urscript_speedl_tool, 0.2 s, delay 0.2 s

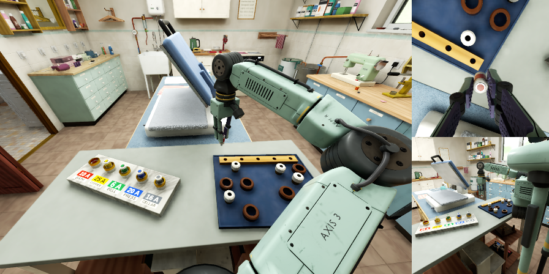R 64 340 462, 0 100 0, -87 0 -49, 20. Base. Camera 503, 0 60 80, 100 0 0

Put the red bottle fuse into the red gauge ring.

speedl(in_tool([-0.106, 0.212, -0.001, 0.00, 0.00, 0.00]), a=5)
rq_move(218)
set_base([0.000, 0.000, 0.00])
